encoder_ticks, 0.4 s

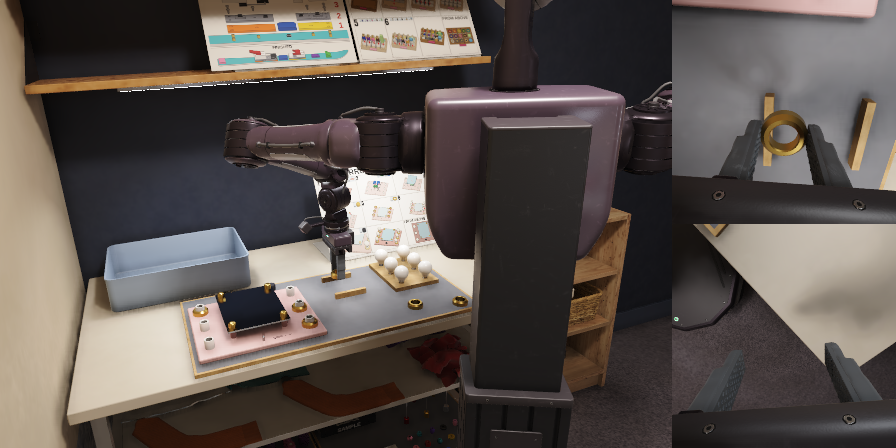R joints 95 38 -110 110 -73 -1 79, 426 -139 921, 0 0 -100, 99 -14 0, 69. L joints 85 73 -109 106 -67 -8 59, 399 364 862, 0 0 -100, 89 45 0, 38. Torso joints 773. Base. Camera -868 169 1459, 93 14 -34, 14 -99 -4
3134,2477,798,3295,1219,2032,2949,69,3012,2882,811,3258,1284,1957,2715,38,773,0,0,2048

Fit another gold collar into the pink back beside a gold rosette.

3134,2476,798,3294,1219,2032,2948,69,3006,3021,829,3181,1281,1998,2501,0,773,0,0,2048
